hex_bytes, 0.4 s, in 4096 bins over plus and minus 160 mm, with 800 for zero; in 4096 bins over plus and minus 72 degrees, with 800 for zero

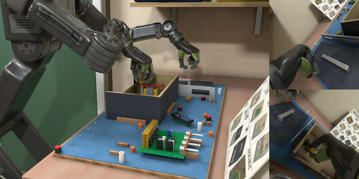R 26 300 1117, -1 100 1, 97 1 -25, 16, tips 16 31 124, 24 61 125, 6 63 125, -10 43 56, -22 42 51. L 245 304 1307, 11 98 -13, -67 17 72, 11, tips 18 -28 106, 18 -66 108, 6 -43 74, -10 -40 66, -22 -39 60. Base. Camera 390, 0 29 96, 100 1 0

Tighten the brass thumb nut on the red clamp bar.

7F98008077FD7FC6B5CB780F716844817889824807887828800800800800800800800800800800800800E19800800800800800800800800800800800800800800800800800800
